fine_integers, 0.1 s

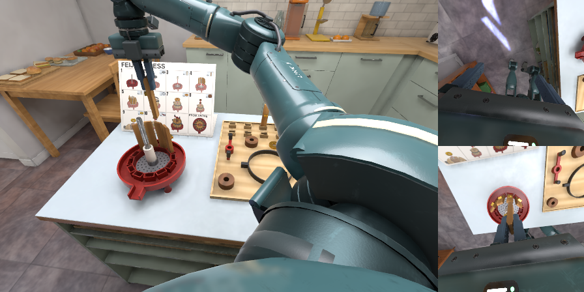R 550 -317 303, -1 0 -100, -78 -62 1, 11. L 413 225 341, 0 0 -100, 0 -100 0, 110. Base. Head -50 41. Camera 84 -65 512, 49 -58 -66, -76 -65 0
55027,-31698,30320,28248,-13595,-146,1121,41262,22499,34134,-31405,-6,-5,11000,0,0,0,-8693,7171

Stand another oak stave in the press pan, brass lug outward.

57535,-27094,31820,26892,-16285,-99,625,41280,22538,34149,-31415,-5,-4,11000,-18,-11,-2,-8674,7168
